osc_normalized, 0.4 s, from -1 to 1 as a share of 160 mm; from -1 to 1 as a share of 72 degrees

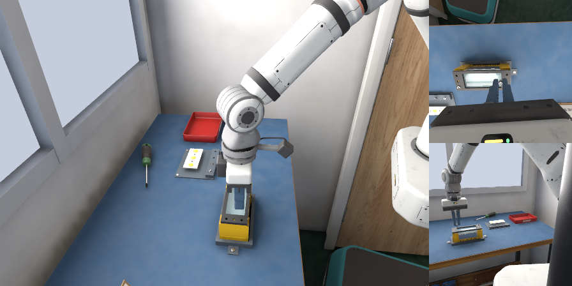R 490 393 909, -1 -1 -100, -34 94 -1, 8. Camera 318 852 1371, 38 -76 -54, -90 -43 -3

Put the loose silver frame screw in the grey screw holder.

[0.272, -0.374, 0.002, -0.006, -0.004, -0.629, 1.00]
